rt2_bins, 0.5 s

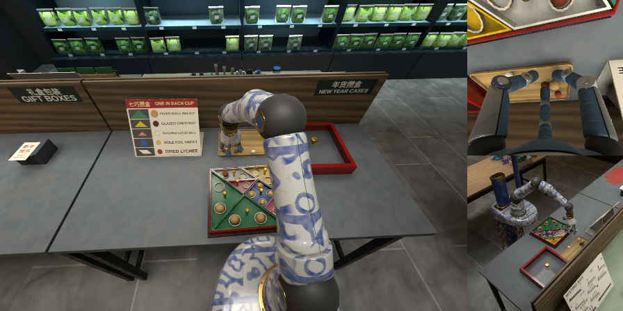R 628 125 90, 24 -5 -97, 61 79 11, 27, tips 0 -21 146, 19 11 147, -18 11 146. Base. Camera 18 147 750, 65 -3 -76, -5 -100 0

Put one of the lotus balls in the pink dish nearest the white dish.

0 162 145 123 128 128 128 207 128 128 128 128 128 128 128 128 128 128 128 128
